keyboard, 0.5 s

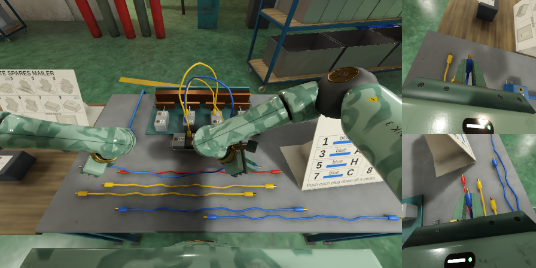R 174 471 237, 75 67 0, -2 2 -100, 14. L -377 466 235, -76 65 0, -1 -2 100, 14. Base. Head 0 52. Camera 573, 0 78 62, 100 0 0

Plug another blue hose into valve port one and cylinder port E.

R> d1 r47 w30 i2 e4 j28 x14 L> d80 r51 w28 i3 q9 l28 x14
